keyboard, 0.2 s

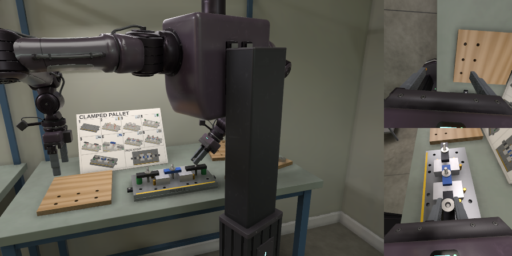R 4 427 1025, -66 73 -19, -28 0 96, 26. L -438 331 779, 0 100 0, -25 0 97, 102. Base. Camera 525, -1 27 96, 100 2 0

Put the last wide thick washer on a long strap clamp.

R> f5 s1 x25
